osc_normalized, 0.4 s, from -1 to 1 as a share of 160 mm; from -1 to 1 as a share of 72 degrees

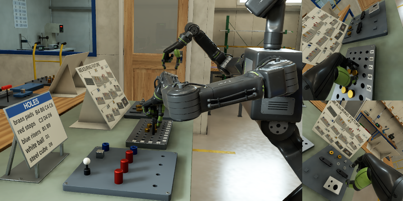R 432 -405 222, 0 0 -100, 100 9 0, 28, tips 15 17 124, 15 76 125, 6 44 75, -10 40 66, -21 39 60. L 452 -26 24, 0 0 -100, -62 78 0, 7, tips 15 -30 124, 16 -59 126, 7 -45 62, -10 -43 56, -22 -42 51. Base. Camera 296 1172 399, 14 -96 -22, -99 -15 2

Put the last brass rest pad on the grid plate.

[0.000, 0.000, 0.000, 0.000, 0.000, 0.000, 0.41, 0.000, 0.000, 0.000, 0.000, 0.000, 0.000, 0.000, 0.000, 0.000, 0.000, 0.000, 0.000, 0.000, 0.000, 0.000, -0.004, 0.000, -0.037, 0.000, 0.000, 0.000, 1.00, 0.000, 0.000, 0.000, 0.000, 0.000, 0.000, 0.000, 0.000, 0.000, 0.000, 0.000, 0.000, 0.000, 0.000, 0.000, 0.000, 0.000, 0.000]
